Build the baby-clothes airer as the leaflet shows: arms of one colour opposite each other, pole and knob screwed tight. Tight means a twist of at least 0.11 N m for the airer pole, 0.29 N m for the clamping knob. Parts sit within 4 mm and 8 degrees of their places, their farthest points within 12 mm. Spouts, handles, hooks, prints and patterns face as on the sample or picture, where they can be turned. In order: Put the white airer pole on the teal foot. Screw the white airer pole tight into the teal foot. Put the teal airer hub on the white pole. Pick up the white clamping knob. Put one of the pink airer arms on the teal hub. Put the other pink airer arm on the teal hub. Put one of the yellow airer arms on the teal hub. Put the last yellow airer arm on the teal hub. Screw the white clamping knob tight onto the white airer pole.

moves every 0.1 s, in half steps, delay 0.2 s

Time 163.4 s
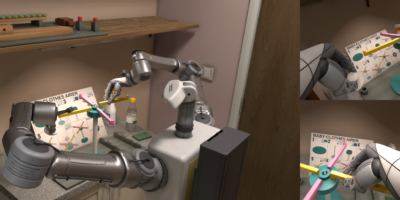C521 R462652627460590480445495583006t517538634i525560636m506560635r489547560e562622671 L412656559508588546557534425019t515469634i527434635m507433635r489454560e434618430

Rt500521492 Lt494481494
Rt500521492 Lt494481494
R504498500t500521492 Lt494481494
Rt500521492 Lt494481494
Rt500521492 Lt494481494
Rt500521492 Lt494481494
Rt500521492 Lt494481494
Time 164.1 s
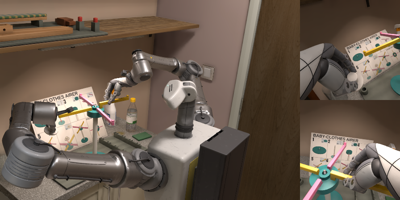C521 R462652627460590480445495583006t517538634i525560636m506560635r489547560e563622671 L412656559508588546557534425019t515469634i527434635m507433635r489454560e434618430

R504500500t500521492 Lt494481494
R504506498501500497500t500521492 Lt494481494
R504512498503502496500t500521492 Lt495481494
R504518498500502500500t499521492 Lt495481494
R504520500496500506500t499521492 Lt495481494
R505512502t499521492 Lt495481494
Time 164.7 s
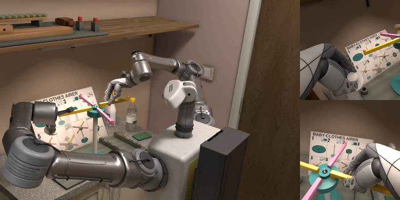C521 R462653627462590481445495584006t517538634i525560636m506560635r489547560e562622671 L412656559508588546557534425019t515469634i527434635m507433635r489454560e434618430

Rt499521492m500493497 Lt495481494
R504500500t499521492 Lt495481494
Rt499521492i497486495 Lt495481494
Rt499521492 Lt495481494
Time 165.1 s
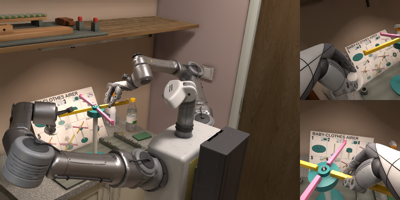C521 R463656627459589479446495584006t517538634i525560636m507560635r489547560e563624672 L412656559508588546557534425019t515469634i527434635m507433635r489454560e434618430

Rt499517494i498489496m500494497 L505498502t495481494
R503498501500498500500t500506498i500496498m500498499 L511494514499494498500t495481494
R501498502500496500500t500499500i501500500m500501500 L522490532497488495500t495481494
Ri500501500 L535482554496478491500t495481494
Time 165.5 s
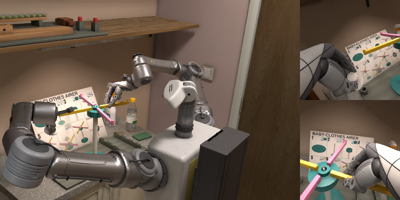C521 R463656627459589479445495583007t516538634i525560636m507561636r489547560e564624672 L413656560508588546558534426019t515469634i527434635m507433635r489454560e434617432

Rm500501500 L548478572495470489500t495481494e493408597
Rt500500499i499501500m500501500 L556474584494464487500t495481494e502394619
R504496500t500498500i500503500m500503500 L561472588495462485500t495481494e511396633
R504484498t499494500i500508499m500507500r500499503 L559472589497462484500t495481494e520406637
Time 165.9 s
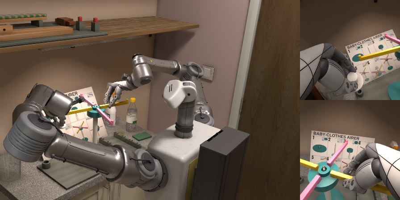C521 R462656628460589478444495583010t516536634i525562636m507563636r489547560e564624672 L421652573507589545573526437019t515469634i527434635m507433635r489454560e432601448

R504468498t499491500i500511499m500509499r500499505 L559474589497462486500t495481494e528416640
R525460497498494501500t498490500i500511500m500511500r500499506 L557474586499462485500t495481494e537428636
R553458494496488502500t499494500i500507500r500499506 L559474585501462484500t495481494i497511496e544440632
R581464492497482504500t500498500r500499505 L559474585501464484500t495481494e548452628
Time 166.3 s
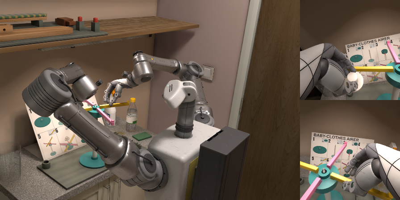C521 R463652628460589478444495583025t515530634i525571635m507570635r489546564e564623672 L431648589505590544588517456019t515469634i527434635m507433635r489454560e436587469

R598474491495478503500r500498504 L559476585504464485500t495481494e551462624
R605482491494476501500 L554476580504464485500t495481494e553474614
R604482490494474501500r500499502 L549482574505466487500t495481494
R603484488494476501500 L533500551505476491500t495481494
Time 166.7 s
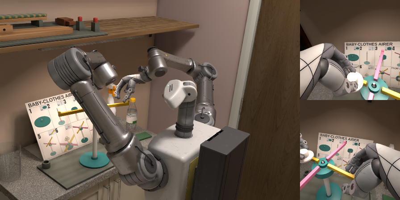C521 R480646626461587471434496575034t514526634i525575635m507576636r489544570e582623671 L442643607504589546598506480019t515469634i526434635m507433635r489454560e446576494

R603484488492476502500 L518516524505488496500t495481494
R603488488492480502500 L504516505t495481494
R604488490492482502500 Lt495486496i499508497m500504498
R596490491490484503500e630496384 L500500496500500500500t495487496
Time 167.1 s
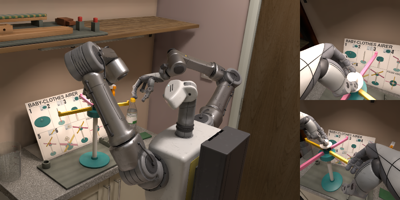C521 R501643625466586461422498563034t515526634i525576635m507576636r489543571e611626662 L448644617502587548600501495019t515469634i525434635m507433635r489454560e454574510

R584490495490484503500e600510403 Lt495487496
R563494496491486504500 Lt495487496
R543498497494488501500 Lt495486496i498508498
R523498498 L498498496t495486496
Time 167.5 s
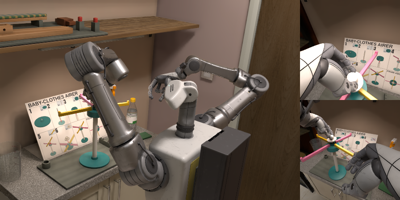C521 R520641623469582453416499555034t515526634i525576635m507576636r489543571e638625640 L448644617502587549600501495020t515470634i526434635m507433635r489454560e453574511

Lt495486496
R502498495500500500500 Lt495486496
Lt495486496
Lt495486496
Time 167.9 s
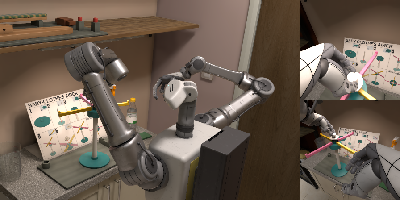C521 R524641623470581450414500551034t515526634i525576635m507576636r489543571e644628634 L448645617502587548600500495020t515470634i526434635m507433635r489454560e453574511

Lt495486496m500504499
Lt495486496
R497498495 L500498496t495486496
Lt495486496
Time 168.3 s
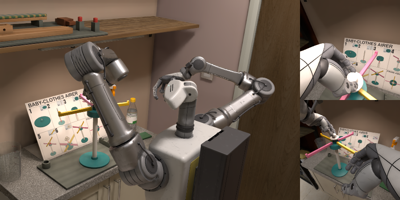C521 R524641623470581450414500551034t515526634i525576635m507576636r489543571e644628633 L448645617502587548600501495020t515470634i526434636m507433635r489454560e453574511

Lt495486496
L500498496t495486496
Lt495486496
L500500496499500498500t495486496
L499502498496500500500t495486496
L499506498494500501500t495486496
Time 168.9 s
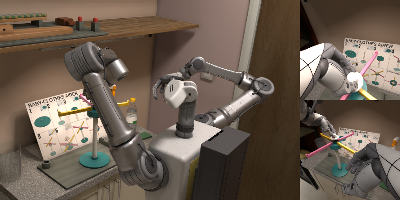C521 R524641623470581450414500551034t515526634i525576635m507576636r489543571e643628634 L448645617502587548600501495020t515470634i526434636m508432635r489454560e453574511

L501506497492500502500t495486496
L501504497494500501500t495486496
Lt495486496
L501500497t495486496
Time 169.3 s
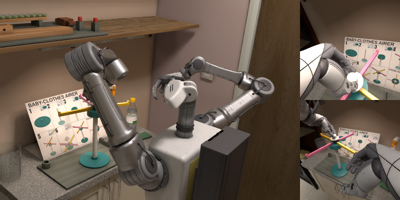C521 R524641623470581450414500551034t515526634i525576635m507576636r489543571e643628634 L448646617502589545600500495020t515470634i526434636m508432635r489454560e453575512

Lt495486496
Lt495486496
Lt495486496
L501500497t495486496
L501502497t495486496
L500504496t495486496
L500504496t495486496
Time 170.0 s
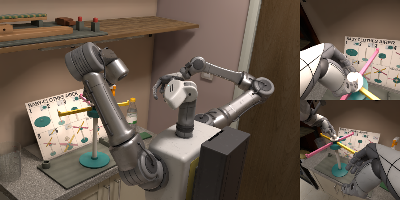C521 R524641623470581450414500551034t515526634i525576635m507576636r489543571e643628634 L448647617502590544600500495020t515470634i526434636m508432635r489454560e453575513

L500504496t495486496
Lt495486496
Lt495486496
L501500497t495486496
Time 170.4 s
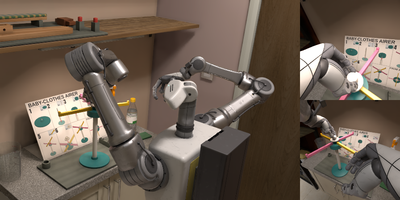C521 R524641623470581450414500551034t515526634i525576635m507576636r489543571e643628634 L448648617502590544600500495020t515470634i526434636m508432635r489454560e453575514

Lt495486496
Lt495486496
L500498496500504500500t495486496
L500502496500508500500t495486496
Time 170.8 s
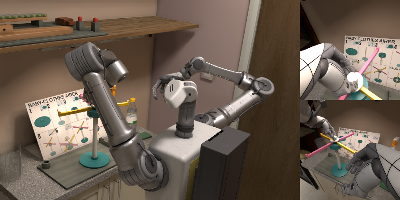C521 R524641623470581450414500551034t515526634i525576635m507576636r489543571e643628634 L448648617502590544600500495020t515470634i526434636m508432635r489454560e453575514

L498504496500516500500t495486496
L499502498500524500500t495486496
L498500496500524500500t495484496i499509497m499505498
L498500496500516500500t496482495i499510496m499506497
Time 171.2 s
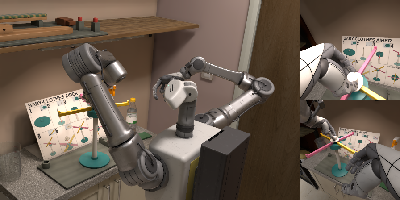C521 R524641623470581450414500551034t515526634i525576635m507576636r489543571e643627634 L448648617506590543599501485020t515470634i526434636m508432635r489454560e449577511

Lt496480494i498511496m499507497
Lt496480494
L501500497t496481494
L499500498500512500500t496483495i498510497m500506498e489506492
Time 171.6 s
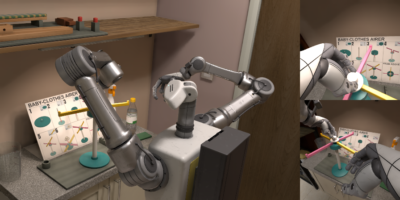C521 R524641623470581450414500551034t515526634i525576635m507576636r489543571e644628634 L448648617509590542598501478019t515469634i526434635m507433635r489454560e447578509

L497500499499538498500t495485495i499509497m500505498
L496502500499566498500t495486496m500504499
L494502501501586497500t495487496i499509497
L495502503501596497500t495488497i498508498
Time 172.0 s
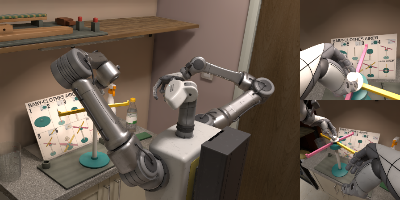C521 R524641623470581450414500551034t515526634i525576635m507576636r489543571e643628634 L448649617519591538590500455020t515469634i526434635m507432635r489454560e439583504

L495502504502598499500t495488497e394628487
L496500506502594499500t495488497
L498500505504586498500t495488497m500504499
L499502503503564496500t495487497m500503499
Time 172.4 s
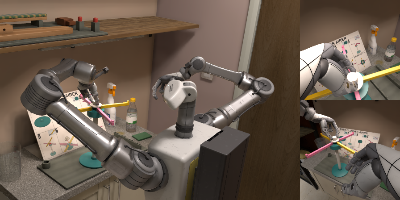C521 R523641623470581450414500551034t515526634i525576635m507576636r489543571e644628633 L447648618538591518543500410020t515470634i526434636m507433635r489454560e419606501

L502502499503534496500t495487497i499507498
L503500496t496487497
Lt495487496
Lt495488496
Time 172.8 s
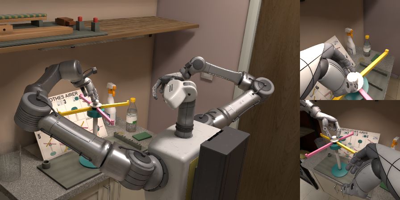C521 R524641623470581450414500551034t515526634i525576635m507576636r489543571e644628633 L447648618543590507515501401020t515470634i526434636m507433635r489454560e413618505

L501502497500502500500t497493498i499504498m500502499
L501502497500506500500t500499500i500501500m500501500
L501500497500506500500t500501500i500499500m500499500
L502496495500502500500
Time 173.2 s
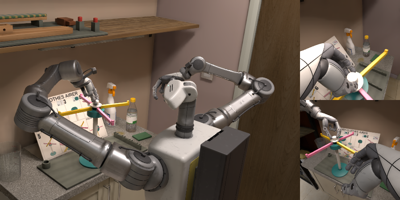C521 R524641623470581450414500551034t515526634i525576635m507576636r489543571e644628633 L447649618543590507514501401021t515470634i526434635m507432635r489454560e413618505

L502494495498484501500t500501500i500499500m500498500
L503494492498456501500t500501500i500499500e524438471
L506496488499428503500t499504500i500495500m500495500
L509496487499408503500t499507500i500490500m500492500r500502505
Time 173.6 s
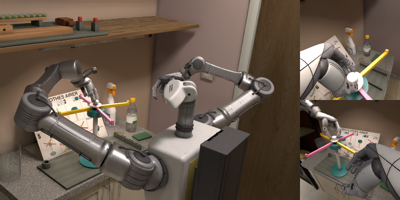C521 R523641623470581450414500551034t515526634i525576635m507576636r489543571e644628633 L447648618542590508520500402024t515472634i526432636m507431635r489454560e413618505

L510496488499398503500t499505500r500503507
L507496492499394503500t500501500i499495500r500502509e628362531
R500500500 L505496496498394505500r500501506e640382559
L505496496498392505500r500500504
